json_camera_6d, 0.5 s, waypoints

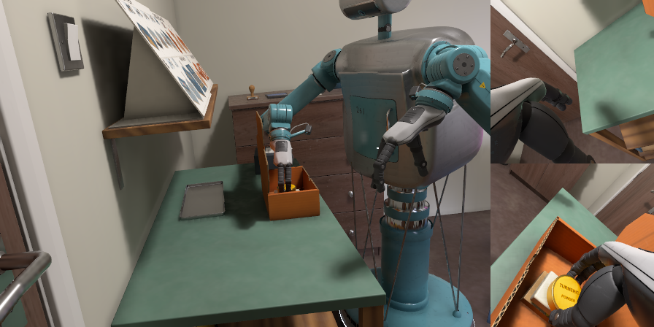R 121 70 1111, 9 95 28, -16 30 -94, 49, tips 16 13 125, 21 77 125, 4 77 125. L 302 26 738, 9 95 28, 91 -20 37, 96, tips 15 12 123, 21 -106 124, 4 -106 125. Base. Camera 1205, -9 -95 -28
{"right": {"position": [0.121, 0.070, 1.111], "rotation": [0.983, -0.043, -0.179, -0.159, 0.297, -0.942], "gripper": 0.049, "thumb": [0.016, 0.013, 0.125], "index": [0.021, 0.077, 0.125], "middle": [0.004, 0.077, 0.125]}, "left": {"position": [0.302, 0.026, 0.738], "rotation": [-0.406, -0.225, 0.886, 0.909, -0.198, 0.366], "gripper": 0.096, "thumb": [0.015, 0.012, 0.123], "index": [0.021, -0.106, 0.124], "middle": [0.004, -0.106, 0.125]}, "base": [0.000, 0.000, 0.000]}

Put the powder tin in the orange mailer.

{"right": {"position": [0.122, 0.069, 1.111], "rotation": [0.983, -0.043, -0.180, -0.159, 0.297, -0.942], "gripper": 0.064, "thumb": [0.015, 0.003, 0.125], "index": [0.021, 0.087, 0.125], "middle": [0.004, 0.087, 0.125]}, "left": {"position": [0.302, 0.026, 0.738], "rotation": [-0.406, -0.225, 0.886, 0.909, -0.198, 0.366], "gripper": 0.096, "thumb": [0.015, 0.012, 0.123], "index": [0.021, -0.106, 0.124], "middle": [0.004, -0.106, 0.125]}, "base": [0.000, 0.000, 0.000]}
